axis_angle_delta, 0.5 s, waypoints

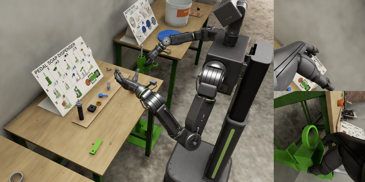R 579 -243 836, 60 0 -80, -1 100 -1, 58, tips 13 5 105, 21 75 105, 6 75 105, -9 36 47, -18 35 42. L 429 366 1221, 55 -82 16, -83 -56 -6, 81, tips 13 10 103, 18 -89 104, 3 -89 105, -11 -90 102, -24 -88 86. Base. Camera -2 1195 1934, 31 -68 -67, -90 -44 3

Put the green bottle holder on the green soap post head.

right position: -0.1 0.0 -4.1; rotation: -0.78 -0.61 -0.13 0.2; gripper: 4.3; thumb: 0.2 4.4 -1.3; index: -0.2 -2.3 -0.3; middle: -0.2 -2.2 -0.5; ring: 0.0 -0.1 0.0; little: 0.0 0.0 0.0
left position: 0.0 0.0 0.0
base: 0.0 0.0 0.0
